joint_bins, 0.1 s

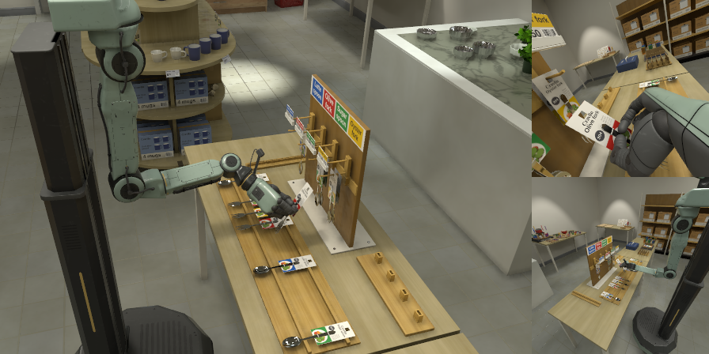R joints -14 -10 104 125 60 -46, 584 -36 146, 82 6 -57, 6 -100 -1, 0, tips 22 44 129, 25 68 130, 8 54 76, -13 51 68. Torso joints 771. Base. Camera 227 -1398 1201, 15 82 -55, 99 -17 2

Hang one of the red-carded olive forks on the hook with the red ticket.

113 129 123 110 134 156 1 128 128 128 128 128 128 128 128 128 128 128 128 128 128 128 128
